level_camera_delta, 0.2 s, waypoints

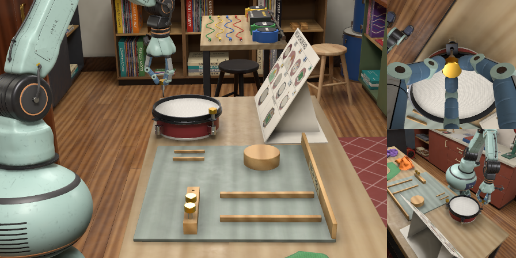R -118 545 1769, -1 100 3, 99 0 11, 19, tips 0 -17 146, 16 9 146, -15 9 146. Base. Camera 1538, -1 38 93, 100 3 0

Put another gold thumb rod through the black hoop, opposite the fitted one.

R501511501500500500485t500513494i482490490m517490490 B500500500
